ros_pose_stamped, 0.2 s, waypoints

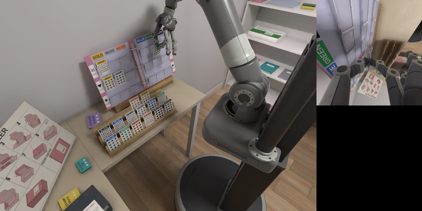R 620 -184 1079, 17 34 -92, -98 17 -11, 0, tips 0 -12 176, 30 106 171, 0 8 178, -30 105 171. Base. Camera 8 639 1558, 44 -58 -68, -81 -59 -3
pose: {position: {x: 0.6202, y: -0.1844, z: 1.0788}, orientation: {x: -0.640, y: 0.743, z: 0.078, w: 0.178}}
gripper: {position: 0.0000}
thumb: {thumb_x: 0.0000, thumb_y: -0.0122, thumb_z: 0.1755}
index: {index_x: 0.0303, index_y: 0.1056, index_z: 0.1707}
middle: {middle_x: 0.0000, middle_y: 0.0075, middle_z: 0.1781}
ring: {ring_x: -0.0303, ring_y: 0.1052, ring_z: 0.1709}
base: {forward: 0.0000, left: 0.0000, turn_left: 0.000}

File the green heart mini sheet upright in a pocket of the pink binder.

pose: {position: {x: 0.6308, y: -0.2148, z: 1.0636}, orientation: {x: -0.630, y: 0.753, z: 0.086, w: 0.171}}
thumb: {thumb_x: 0.0000, thumb_y: -0.0084, thumb_z: 0.1741}
index: {index_x: 0.0303, index_y: 0.1055, index_z: 0.1708}
middle: {middle_x: 0.0000, middle_y: 0.0008, middle_z: 0.1755}
ring: {ring_x: -0.0303, ring_y: 0.1053, ring_z: 0.1708}
base: {forward: 0.0005, left: 0.0000, turn_left: 0.000}
